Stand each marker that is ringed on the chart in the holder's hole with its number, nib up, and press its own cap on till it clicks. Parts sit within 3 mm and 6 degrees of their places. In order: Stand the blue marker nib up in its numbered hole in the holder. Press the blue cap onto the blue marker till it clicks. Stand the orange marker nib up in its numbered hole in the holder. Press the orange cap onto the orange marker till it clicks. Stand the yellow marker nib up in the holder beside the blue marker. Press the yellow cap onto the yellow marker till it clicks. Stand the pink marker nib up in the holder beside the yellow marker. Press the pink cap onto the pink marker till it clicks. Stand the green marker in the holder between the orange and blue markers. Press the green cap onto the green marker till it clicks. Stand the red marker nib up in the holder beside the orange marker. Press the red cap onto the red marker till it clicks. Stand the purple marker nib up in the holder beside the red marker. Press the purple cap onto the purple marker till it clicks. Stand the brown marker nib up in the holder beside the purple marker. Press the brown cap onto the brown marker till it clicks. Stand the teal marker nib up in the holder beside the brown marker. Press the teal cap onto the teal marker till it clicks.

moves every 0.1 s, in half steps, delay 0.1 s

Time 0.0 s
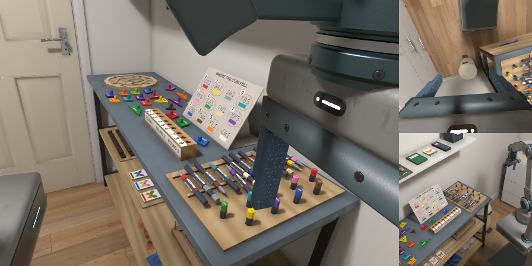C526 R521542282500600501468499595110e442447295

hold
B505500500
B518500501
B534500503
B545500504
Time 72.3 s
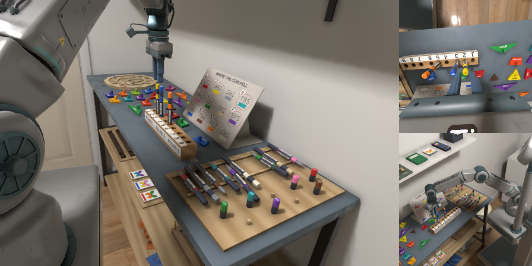C526 R466558467499600501449499586021e458482380

hold
hold
hold
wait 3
R521500486501504502503
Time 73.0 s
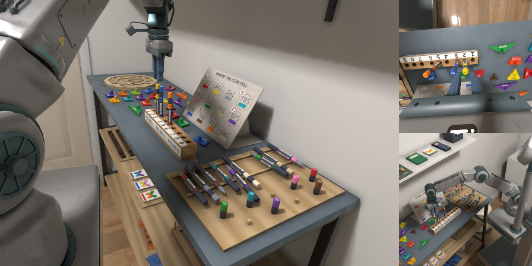C526 R466558467499600501449499586021e458482380

R542502475499510504500
R559504462500518506500
R565506456500526511500
R566508452500528513500
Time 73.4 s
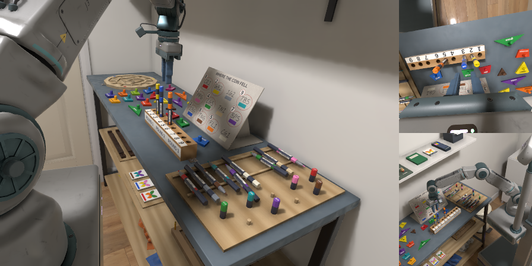C526 R477560460494600501461497592024e464478375

R567510449502528512500
R564516448501530510500
R562516447502530512500
R560518447504528511500
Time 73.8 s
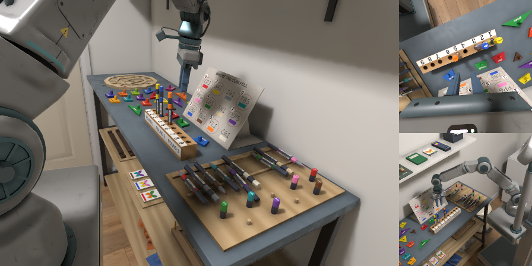C526 R491563449486599505482493598024e473473368

R559520445504528511500
R557522444504530511500
R557522446506530511500
R555524447508530510500
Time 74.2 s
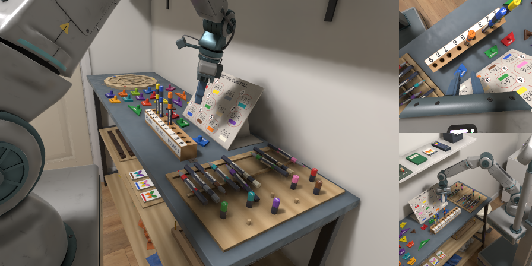C526 R504567437480597512505489599024e480470360

R557526444507530508500
R559524445507530508500
R561524449508530510500
R564524454508530510500
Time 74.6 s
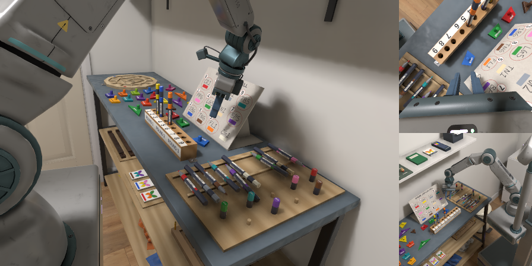C526 R517573426477595523529484594024e487469353

R568524457509530507500
R571522460510530505500
R572520464510530505500
R577518473511530507500
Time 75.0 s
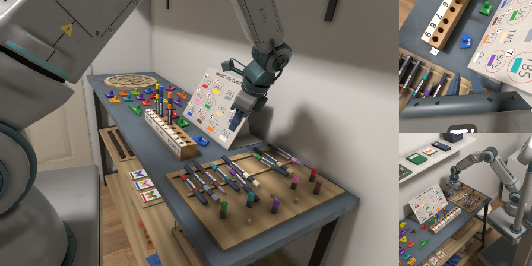C526 R532577417479591534550480584024e495471346

R583516482510532505500
R585514489510532505500
R585514495512530504500
R587516499513530502500
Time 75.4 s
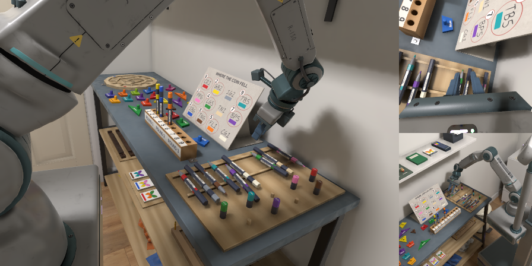C526 R550581415484587546569476568024e505477343

R585520502511530500500
R571526503509528501500
R554532502509522501500
R532530501506514500500
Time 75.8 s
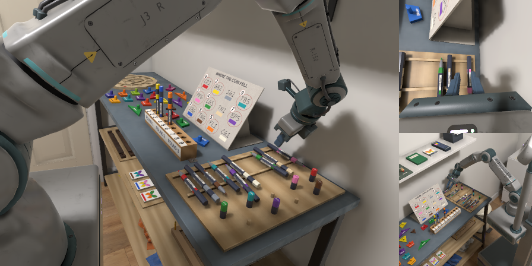C526 R566586415493584554581473551024e512484341

R517522500
R504514501
hold
R500502500
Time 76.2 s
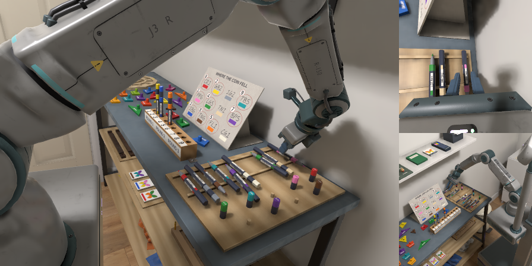C526 R568590415495583556583472549024e514487341

hold
hold
hold
R503514501
R505526502503500501500
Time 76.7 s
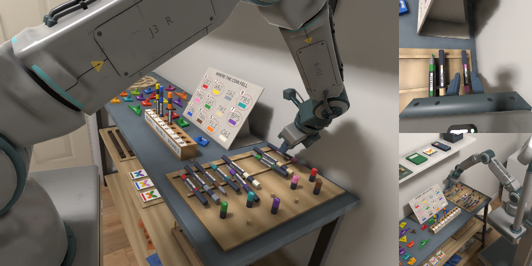C526 R568591415495583556583472549024e515488342

R507528502
R507522502
R503516503
R501512504
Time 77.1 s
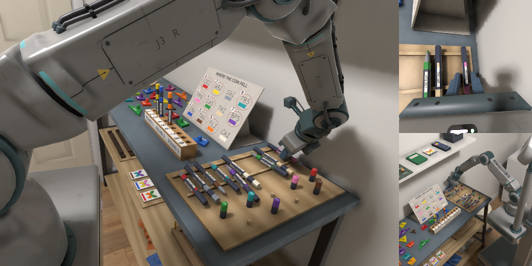C526 R569596416495582556583472549024e518492342

hold
hold
R500502500500500500476
hold
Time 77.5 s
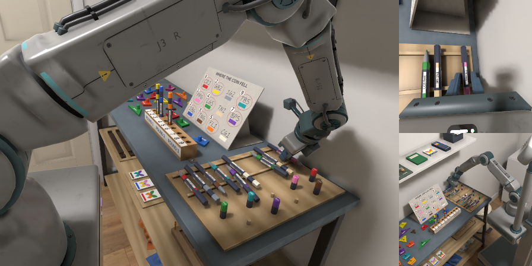C526 R569596416494582556583472549018e518492342

hold
hold
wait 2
R502478499
R497454499497498499500
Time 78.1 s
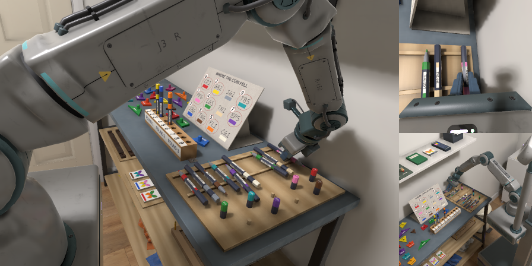C526 R570596416494582557583472549013e517492342

R470434494490494495500
R445428488480490492500
R427426485475486490500
R421430485475484490500
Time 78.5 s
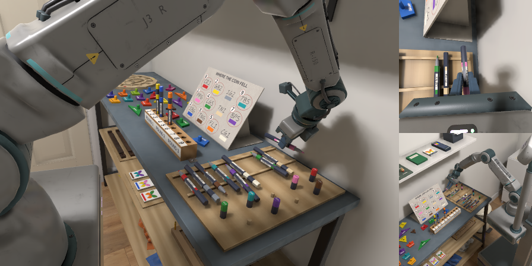C526 R562582414495587548579473556013e504477344

R420432484475486488500
R419434482475486488500
R417434482475486488500
R418436484476486485500
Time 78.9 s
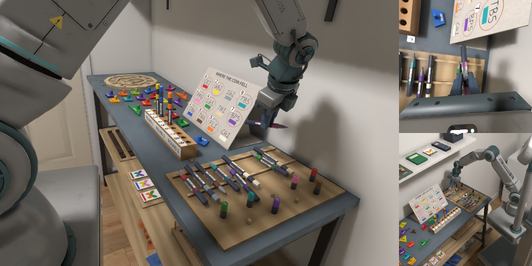C526 R544568411499595532570478568013e485463345

R416440489476486485500
R411446495476486485500
R408456505477488483500
R405464512479488482500
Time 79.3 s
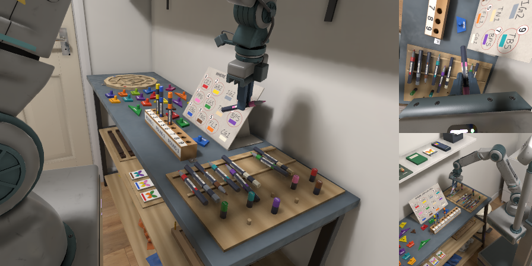C526 R526556409508598515560483578013e466455343

R404474521479488482500
R406484527479488482500
R406496535481488481500
R408506541483488481500
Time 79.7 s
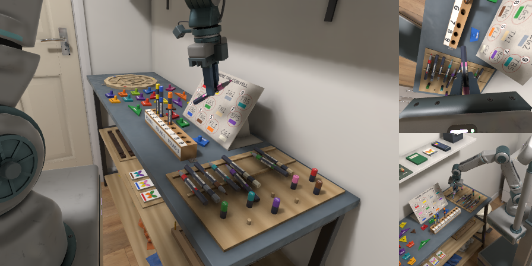C526 R505551414521598501550488586013e454453345

R412516546482488479500
R415522549482488479500
R419528552484488478500
R419530554486488477500
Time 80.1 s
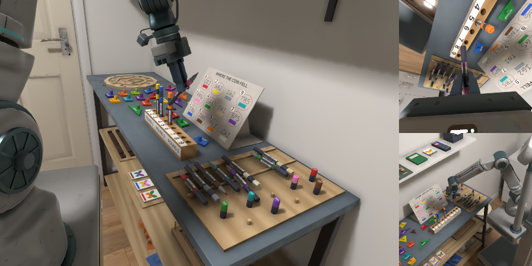C526 R486555424537593491541493591013e444458356

R420530556486488477500
R421528558486488477500
R423526559488488477500
R423524559490488476500
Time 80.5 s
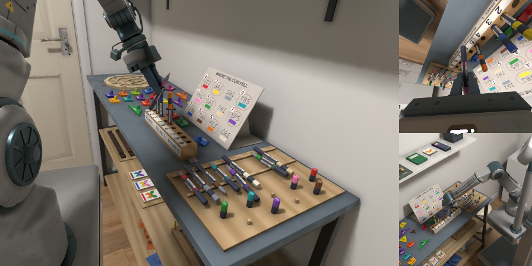C526 R469561436553584485531497595013e431469370

R424520561491490475500
R425516564491490475500
R435508574491488474500
R453502582493488473500
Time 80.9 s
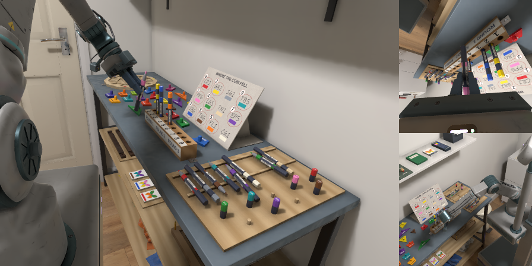C526 R453565450568572484523499597013e418487381

R498506584493488475500
R543512580493490475500
R565512564496492478500
R561512546498492482500
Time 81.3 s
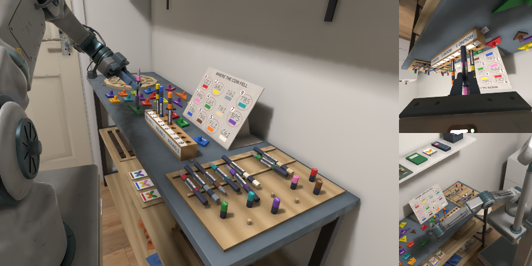C526 R454567467581557486516501599013e417509392

R546506528
R531506517501496496500
R517502507
R505500502
